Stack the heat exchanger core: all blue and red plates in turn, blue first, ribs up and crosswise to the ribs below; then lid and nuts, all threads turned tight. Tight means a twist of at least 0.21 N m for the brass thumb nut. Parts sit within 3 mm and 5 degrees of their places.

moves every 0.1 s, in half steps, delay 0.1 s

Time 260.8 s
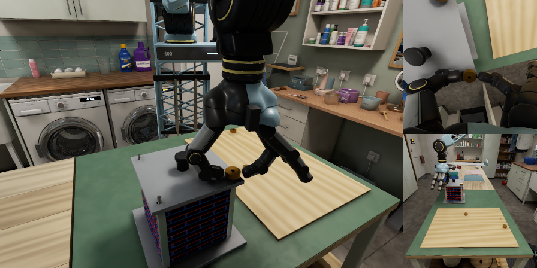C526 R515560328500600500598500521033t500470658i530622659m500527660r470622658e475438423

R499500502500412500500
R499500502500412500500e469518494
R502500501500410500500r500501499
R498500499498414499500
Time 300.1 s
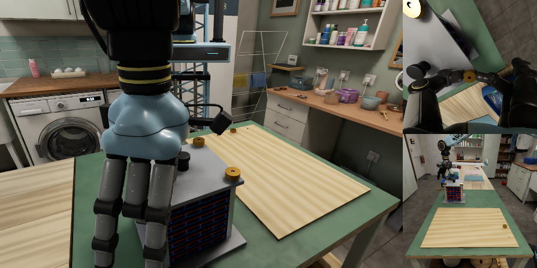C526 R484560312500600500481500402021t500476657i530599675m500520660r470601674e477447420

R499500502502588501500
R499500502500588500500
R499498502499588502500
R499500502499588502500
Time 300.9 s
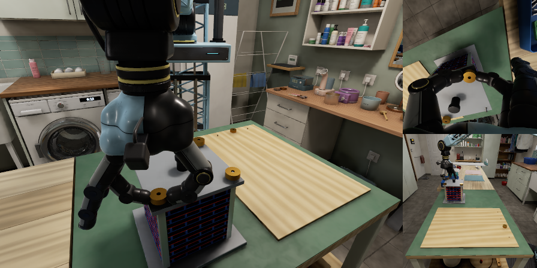C526 R484560313500600500400500505021t500476658i530597676m500520660r470600675e486447420

R500500500500542500500
R500500500500512500500
hold
hold
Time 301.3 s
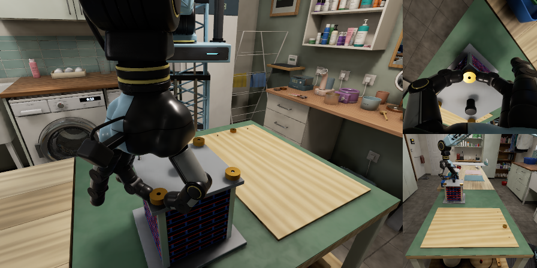C526 R484560313501600500408501540021t500476658i530597676m500520660r470600675e489447420

R500498500500496500500t500503498m500494497r500499500
R500498500500488500500t500501500m500498500r500499500
R500500500500472500500t500499500m500501500r500501500
R500500500500454500500r500501500
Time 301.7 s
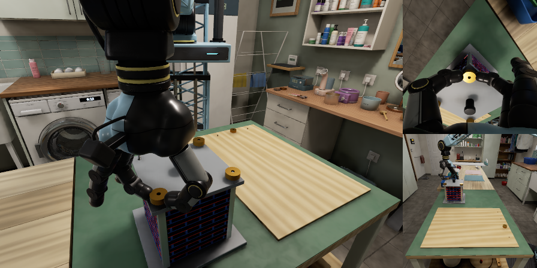C526 R484560313500600500407500536022t500475658i530597676m500521660r470598675e488447420

R500500500500434500500t500499500
R500500500500418500500t500499500m500500499
R500500500500412500500t500496500m500503500
R500500500500410500500t500495500m500504500
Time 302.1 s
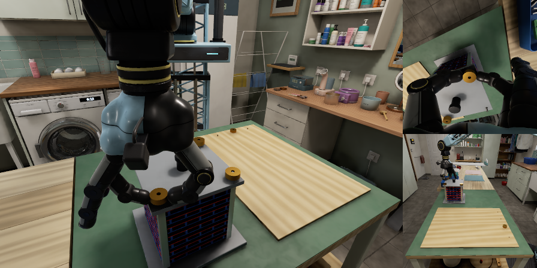C526 R484560313500600500400500498025t500474658i530597676m500522660r470600675e485447420

R500498500500410500500t500496500m500504500
R500498500500410500500t500499500i500511494r500510494
R500500500501410498500i500516490m500501500r500517489
R500500500501412498500t500501500i500516490r500518487
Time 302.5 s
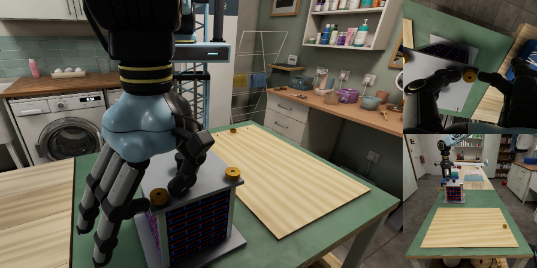C526 R484560313499600500430499429034t500470658i530599675m500527660r470602674e481447420

R500500500500412500500i500515489r500513491
R500500500498410499500i500513490r500509492
R502500501501410498500r500506495
R500500500501412498500i500505496
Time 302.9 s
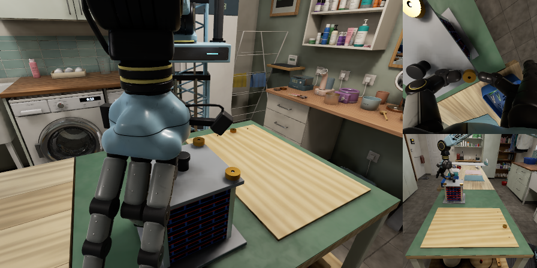C526 R484560312500600500491500400033t500471658i530619661m500527660r470620661e476447420

R500500500500412500500i500502498r500503498
R502498501500410500500r500501499
R502498501500412500500
R500500500500414500500
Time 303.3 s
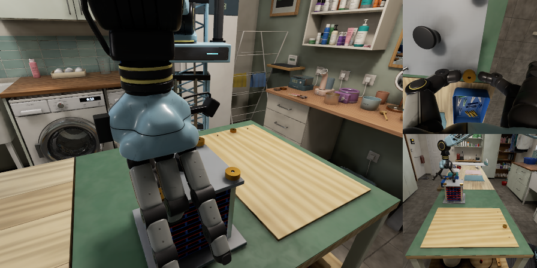C526 R484560313500600500556500417033t500471658i530624658m500527660r470625657e471448419

R500500500500414500500
R500500500501430498500
R502500501501464498500
hold
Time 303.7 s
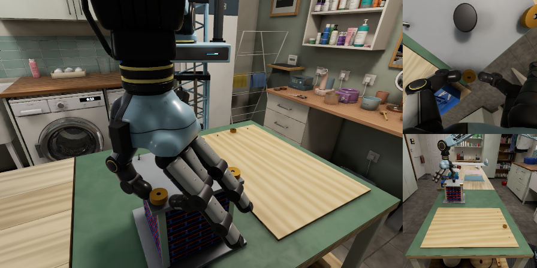C526 R485560313500600500592500460033t500471658i530624657m500527660r470624657e467449419

hold
hold
Rt500503500m500497500
Rt500505500m500495500
Rm500495500
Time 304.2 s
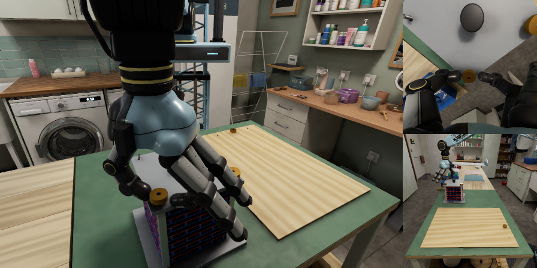C526 R485560313500600500595500468032t500471658i530624657m500526660r470624657e466449419

Rt500499500m500495500
Rm500495500
Rt500499500m500499500
Rt500503499i500498502m500497498r500497502
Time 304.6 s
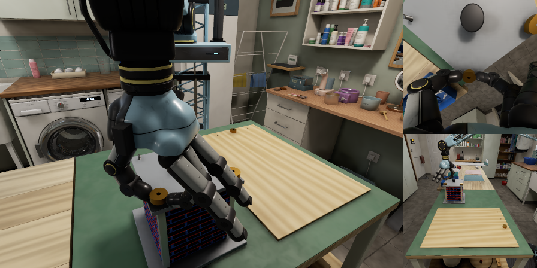C526 R485560313500600500595500468025t500473658i530624657m500521660r470624657e466449419

Rt500506498i500493506m500494496r500493506
R498500499500514500500i500493506m500492496r500492506
R498500499500544500500t500505498i500492506r500492506e503498502
R500498500499568502500t500506498i500492506m500491497r500492506
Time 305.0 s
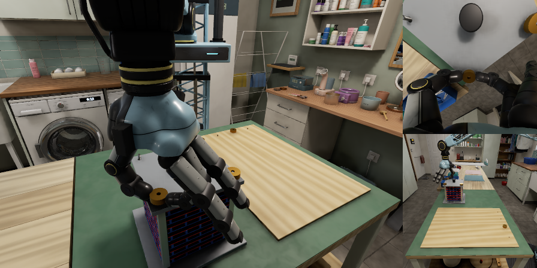C526 R485560313500600500593500464023t500474657i530619662m500520659r470619662e467449419

R500498500499582502500i500492506r500492505
R500498500500588500500i500492505m500491496r500492505
R500498500500588500500i500492505r500492505
R497500500500588500500i500492505r500493504
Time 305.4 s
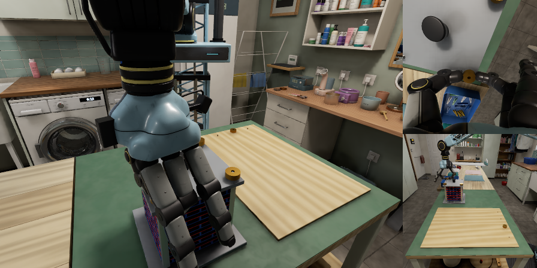C526 R485560313500600500558500419022t500475658i530610668m500520660r470609668e470448419

R499500502500588500500i500492505r500493504
R499500502500588500500i500493504r500493504
R499500502500588500500
R499498502500588500500r500494503
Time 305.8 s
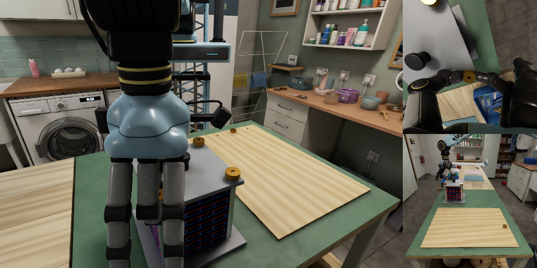C526 R484560312500600500503500400022t500475658i530601674m500520660r470601673e475447419

R499498502500588500500
R499500502499588502500
R499500502500588503500
R500498503500588500500
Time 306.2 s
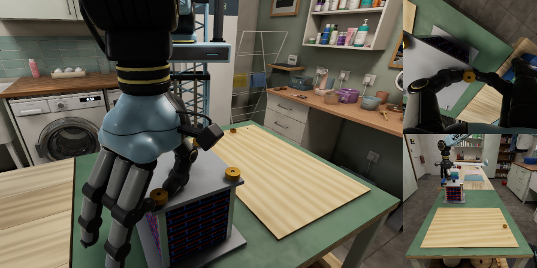C526 R484560312500600500434500425022t500475658i530598675m500520660r470595676e480447420

R500500503500588500500e514498501
R500498503500588500500i500498500
R500500503500588500500
R500498503500588500500i500498501
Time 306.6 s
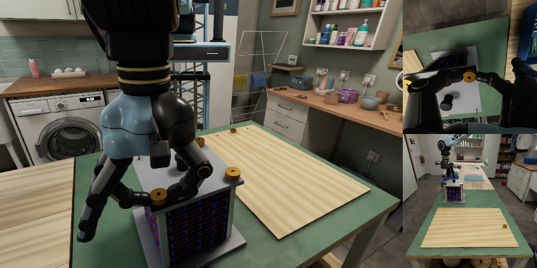C526 R484560313500600500401500483022t500475658i530597675m500520660r470595676e484447420

R502498501500584500500
R502500501500554500500
hold
hold
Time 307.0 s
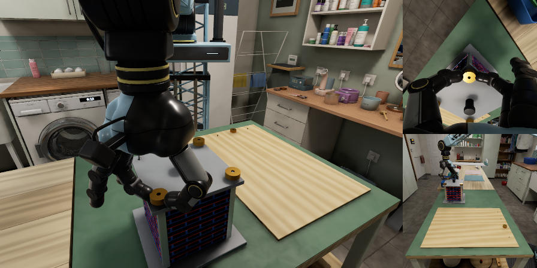C526 R484560313501600500408501539022t500475658i530596676m500520660r470595676e488447420

hold
R502498501499494502500t500503499m500495498
R500498500499488502500t500501500m500499500
R500498500500472500500t500499500m500501500
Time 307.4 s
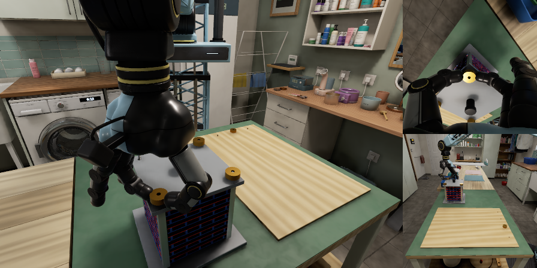C526 R484560313500600500408500538022t500475658i530596676m500520660r470595676e489447420

R500500500500454500500
R500500500500432500500t500498500
R500500500500418500500m500500499
R500500500500412500500t500495500m500504499
